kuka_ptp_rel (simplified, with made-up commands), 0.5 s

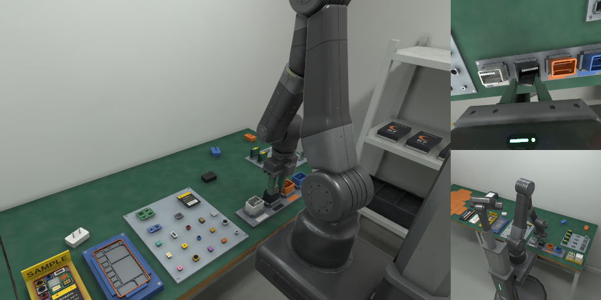R joints 9 28 131 1 20 -7, 288 -97 79, 1 0 -100, -5 -100 0, 37. Torso joints 475. Base. Camera -154 569 643, 63 -61 -48, -66 -74 6

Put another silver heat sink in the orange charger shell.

PTP_REL {A1 -0.37, A2 -7.05, A3 -0.83, A4 -0.69, A5 7.91, A6 0.97}
GRIP(25.0)
SET_torso({t1 0.9})
SET_base({forward 0.0, left -0.4, turn_left -0.04})
